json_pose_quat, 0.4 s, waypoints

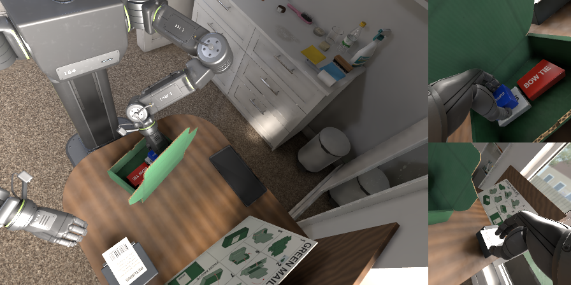R 539 -248 191, 20 16 -97, 75 61 26, 24, tips 13 21 104, 17 57 105, 4 57 105, -10 58 102, -23 60 92. L 420 57 60, 0 0 -100, -98 -19 0, 37, tips 13 -12 104, 18 -62 105, 3 -62 105, -11 -62 102, -24 -61 92. Base. Camera 747 -154 888, -26 45 -86, 60 77 22
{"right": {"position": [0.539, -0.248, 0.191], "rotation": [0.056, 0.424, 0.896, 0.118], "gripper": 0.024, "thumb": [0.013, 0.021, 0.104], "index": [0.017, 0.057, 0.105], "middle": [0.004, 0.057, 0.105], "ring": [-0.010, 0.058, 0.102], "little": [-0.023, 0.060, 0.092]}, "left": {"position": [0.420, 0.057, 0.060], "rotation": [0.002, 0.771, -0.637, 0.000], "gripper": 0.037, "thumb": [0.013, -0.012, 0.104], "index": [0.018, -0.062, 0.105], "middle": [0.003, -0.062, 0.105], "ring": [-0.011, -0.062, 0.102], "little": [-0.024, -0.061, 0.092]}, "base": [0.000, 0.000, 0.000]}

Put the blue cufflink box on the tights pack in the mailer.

{"right": {"position": [0.538, -0.248, 0.191], "rotation": [0.057, 0.425, 0.896, 0.118], "thumb": [0.013, 0.021, 0.105], "middle": [0.004, 0.058, 0.105], "ring": [-0.010, 0.059, 0.102]}, "left": {"position": [0.419, 0.057, 0.044], "gripper": 0.023, "thumb": [0.013, -0.025, 0.103], "index": [0.018, -0.056, 0.104], "middle": [0.004, -0.058, 0.104], "ring": [-0.010, -0.060, 0.102], "little": [-0.025, -0.060, 0.092]}, "base": [0.001, 0.001, -0.001]}
